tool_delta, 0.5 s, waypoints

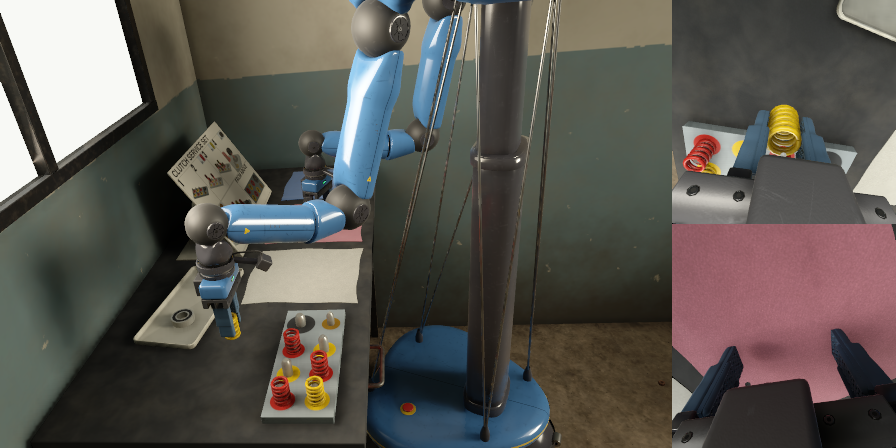R -114 715 1392, 0 100 0, 45 0 90, 94. L -270 641 811, -1 100 0, 8 0 100, 31. Base. Camera 1545, -5 48 88, 100 9 0

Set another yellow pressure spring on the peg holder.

R500500500 L398457505500500500494 B500500500
